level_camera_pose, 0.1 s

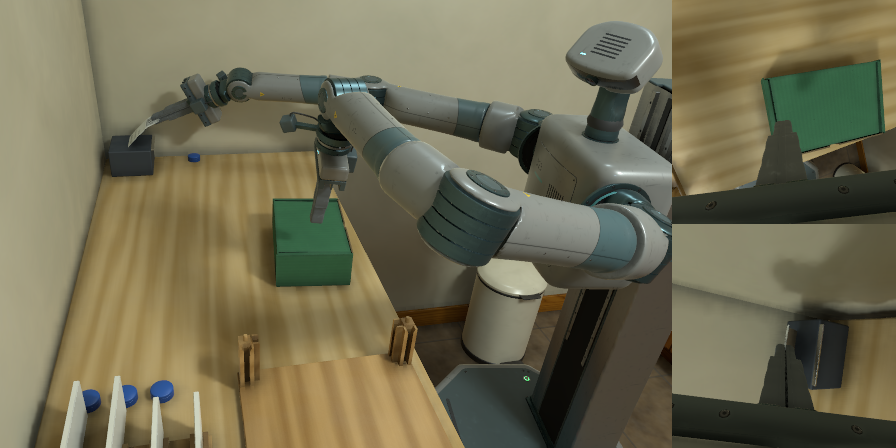R -453 564 1470, -90 44 7, 44 89 10, 0. L -1 545 950, -13 97 20, -10 -21 97, 0. Base. Camera 711, 3 51 86, 100 -7 0
R387641618410544507544589510000 L500636488487597520490479597000 B500500500

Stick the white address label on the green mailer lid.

R388635618410544507544589510000
